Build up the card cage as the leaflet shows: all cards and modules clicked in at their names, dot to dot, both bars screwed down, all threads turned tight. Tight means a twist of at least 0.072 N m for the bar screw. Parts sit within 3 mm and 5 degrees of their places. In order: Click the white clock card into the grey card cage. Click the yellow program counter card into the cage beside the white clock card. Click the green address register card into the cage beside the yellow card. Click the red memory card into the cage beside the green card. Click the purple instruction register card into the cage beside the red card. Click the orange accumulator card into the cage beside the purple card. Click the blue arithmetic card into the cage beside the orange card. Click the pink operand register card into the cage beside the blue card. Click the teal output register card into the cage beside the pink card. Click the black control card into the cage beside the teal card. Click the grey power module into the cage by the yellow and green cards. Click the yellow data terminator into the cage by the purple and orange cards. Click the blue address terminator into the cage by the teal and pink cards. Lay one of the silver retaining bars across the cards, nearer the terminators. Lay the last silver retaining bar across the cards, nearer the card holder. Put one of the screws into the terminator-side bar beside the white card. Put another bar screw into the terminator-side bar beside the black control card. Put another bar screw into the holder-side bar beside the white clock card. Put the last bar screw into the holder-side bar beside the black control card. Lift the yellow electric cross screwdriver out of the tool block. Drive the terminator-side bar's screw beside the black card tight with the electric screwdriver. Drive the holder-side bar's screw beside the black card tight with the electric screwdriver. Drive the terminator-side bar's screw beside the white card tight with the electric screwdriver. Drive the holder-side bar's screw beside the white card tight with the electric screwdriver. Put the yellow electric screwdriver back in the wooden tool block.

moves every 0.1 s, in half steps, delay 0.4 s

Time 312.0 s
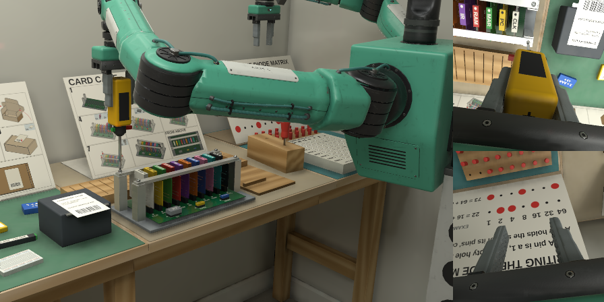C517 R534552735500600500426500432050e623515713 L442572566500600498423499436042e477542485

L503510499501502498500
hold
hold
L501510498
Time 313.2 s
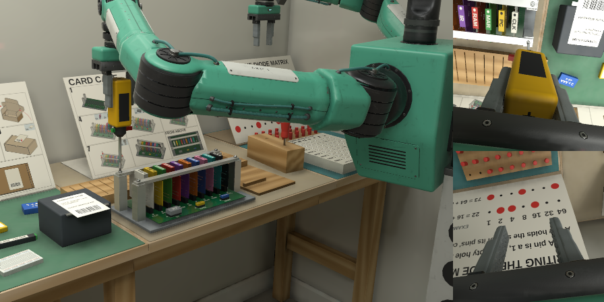C517 R534552735500600500426500432050e623515713 L442572566499600498422499438042e478542484

hold
L502510501501502498500
hold
L500498500500500500500
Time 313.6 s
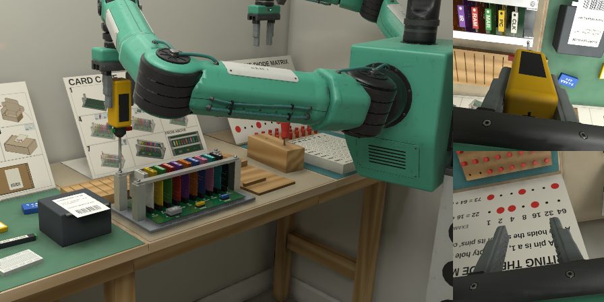C517 R534552735500600500426500432050e623515713 L442572566499600498422499438042e477542484

hold
hold
hold
hold
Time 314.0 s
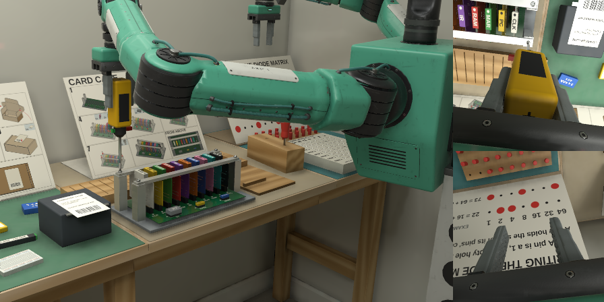C517 R534553735500600500426500432050e623515713 L442572566500600498423499437042e477542485

L503498499502498501500
L503498499502492501500
L503498499500490500500
L503494499500492500500
L503488499
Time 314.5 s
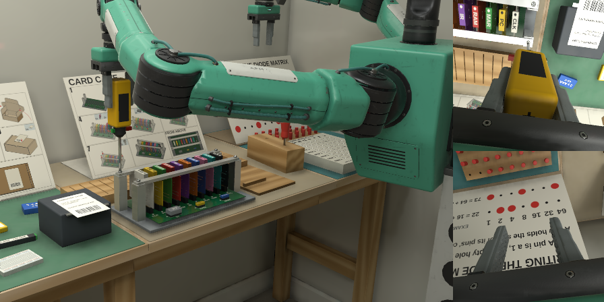C517 R534552735500600500426500432050e623515713 L442572566500600498423499436042e477542485

L503480499
L507468504
L514462512
L532470534
